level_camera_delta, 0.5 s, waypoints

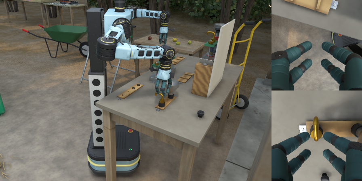R 164 541 1057, 0 100 0, 55 0 84, 22, tips 19 -19 131, 19 19 131, -19 19 131, -19 -20 131. L 246 472 1842, 0 100 0, -30 0 -95, 16, tips 18 16 131, 19 -16 131, -19 -16 131, -19 16 131. Base. Camera 1481, 1 46 89, 100 -3 0

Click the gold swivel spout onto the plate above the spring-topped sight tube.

R501552499500502500486t500508500i500492500m500492500r500510499 L500500500t500500500i500501500m500500500r500500500 B500500500
